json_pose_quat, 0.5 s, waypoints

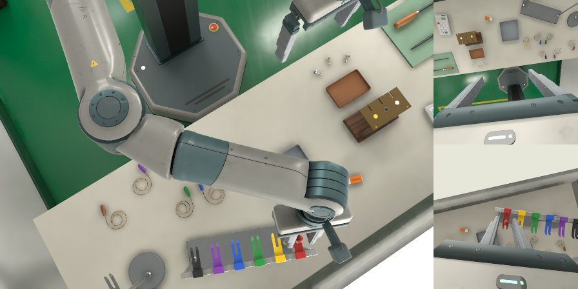R 843 -150 1130, 32 -13 -94, -37 -93 0, 36. L 519 58 1284, 0 0 -100, 0 -100 0, 128. Camera 712 -276 1931, -17 10 -98, 53 85 0
{"right": {"position": [0.843, -0.150, 1.130], "rotation": [0.033, 0.967, -0.187, 0.170], "gripper": 0.036}, "left": {"position": [0.519, 0.058, 1.284], "rotation": [0.000, -1.000, 0.000, 0.001], "gripper": 0.128}}

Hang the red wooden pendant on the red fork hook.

{"right": {"position": [0.809, -0.136, 1.202], "rotation": [0.036, 0.966, -0.191, 0.168], "gripper": 0.111}, "left": {"position": [0.519, 0.059, 1.284], "rotation": [0.001, -1.000, 0.000, 0.000]}}
